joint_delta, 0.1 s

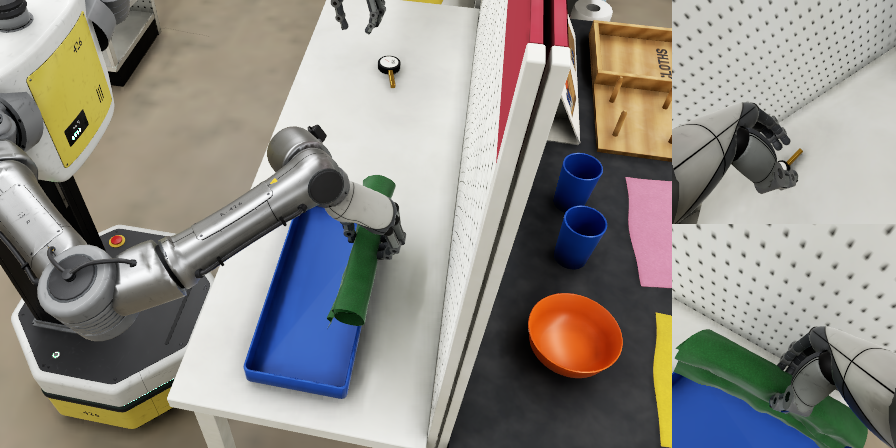R joints 75 57 -52 84 -111 74 -135, 728 -189 135, -2 12 -99, 100 -2 -2, 35, tips 14 21 135, 25 72 136, 6 73 136, -12 72 132. L joints 69 99 -67 126 73 -48 54, 598 391 156, 7 -11 -99, -100 6 -8, 40, tips 14 -23 134, 24 -79 135, 6 -79 135, -11 -79 131. Torso joints 566. Base. Camera 812 -878 988, -13 63 -76, 98 20 0

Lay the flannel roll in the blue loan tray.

R453522496511495456481485t504537489i498482494m500488496r500495499 L500500500500499500500501t500500500i500500500m500500500r500500500
